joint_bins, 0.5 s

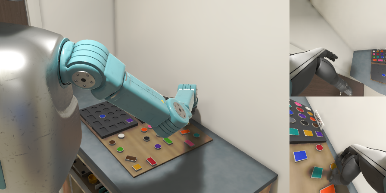R joints 21 43 -13 64 38 -45 13, 504 -526 28, 0 1 -100, 95 -32 0, 17, tips 17 24 106, 17 70 108, 6 44 74. L joints 117 1 -59 70 66 -113 60, 473 -8 598, 0 0 -100, -100 0 0, 96, tips 15 12 123, 21 -106 124, 4 -106 125. Torso joints 437. Base. Camera -668 -440 830, 86 7 -51, 10 -99 3

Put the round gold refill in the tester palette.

128 127 128 126 126 130 129 47 128 128 128 128 128 128 128 128 128 128 128 128 128 128 128 128 255 128 128 128 128 128 128 128 128 128 128 128 128 128
